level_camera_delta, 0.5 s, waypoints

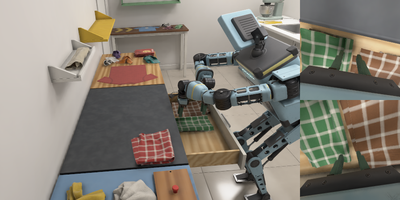R 333 873 1466, -13 99 -8, -6 7 100, 40. L 170 874 1447, -15 98 -10, -6 9 99, 40. Base. Camera 1600, -2 46 89, 100 4 0

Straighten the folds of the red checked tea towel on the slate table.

R499457512510500500500 L498457513511500501500
